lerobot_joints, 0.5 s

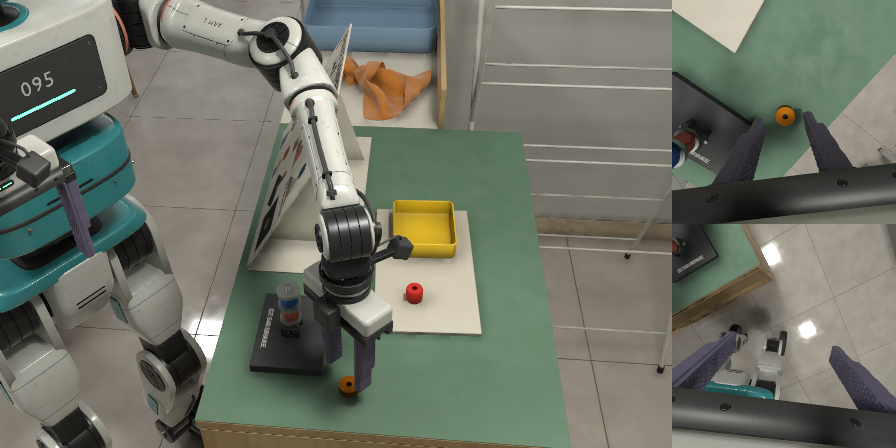R joints 105 43 -75 121 -67 105 -98, 338 -158 277, 0 0 -100, 0 -100 0, 128. L joints 95 8 -121 50 115 -70 117, 601 111 52, 0 0 -100, 99 -16 0, 54. Torso joints 400. Base. Camera 1024 -371 892, -50 55 -66, 75 66 -2
{"right_j1.pos": 104.6, "right_j2.pos": 43.4, "right_j3.pos": -75.1, "right_j4.pos": 120.9, "right_j5.pos": -67.3, "right_j6.pos": 105.3, "right_j7.pos": -97.9, "right_grip.pos": 100, "left_j1.pos": 95.2, "left_j2.pos": 7.8, "left_j3.pos": -121.5, "left_j4.pos": 49.9, "left_j5.pos": 115.1, "left_j6.pos": -70.4, "left_j7.pos": 117.1, "left_grip.pos": 42, "t1.pos": 400.0, "forward.pos": 0.0, "left.pos": 0.0, "turn_left.pos": 0.0}

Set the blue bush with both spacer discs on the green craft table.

{"right_j1.pos": 104.9, "right_j2.pos": 43.2, "right_j3.pos": -74.9, "right_j4.pos": 120.7, "right_j5.pos": -67.0, "right_j6.pos": 105.5, "right_j7.pos": -97.9, "right_grip.pos": 100, "left_j1.pos": 110.2, "left_j2.pos": 17.1, "left_j3.pos": -121.2, "left_j4.pos": 72.7, "left_j5.pos": 117.2, "left_j6.pos": -73.4, "left_j7.pos": 127.0, "left_grip.pos": 42, "t1.pos": 397.7, "forward.pos": -0.2, "left.pos": 0.1, "turn_left.pos": 0.0}
